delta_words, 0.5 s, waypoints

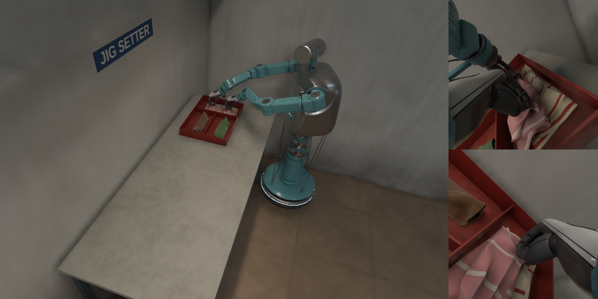R -9 1249 1941, -2 100 0, -95 -2 30, 0, tips 15 46 122, 22 58 125, 4 56 124. L 120 1248 1906, -13 99 5, 91 14 -38, 0, tips 15 -43 122, 20 -56 124, 4 -53 124. Base. Camera 1292, 4 66 75, 100 -6 0

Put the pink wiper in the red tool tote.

R down 1 away 3 tipaway 0t502515493i498488495m500495498 L right 1 down 2 away 5 tipaway 0 open 1t502483492i499513495m500504497
